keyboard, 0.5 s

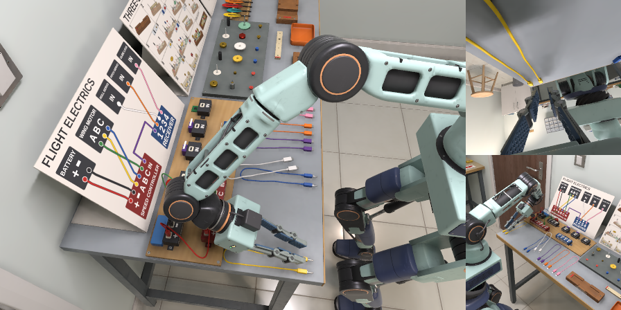R 131 714 244, 83 53 -17, 20 0 98, 24. Base. Camera 764, -1 82 57, 100 1 0

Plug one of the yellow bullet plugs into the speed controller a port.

> d2 f11 s1 q1 x8
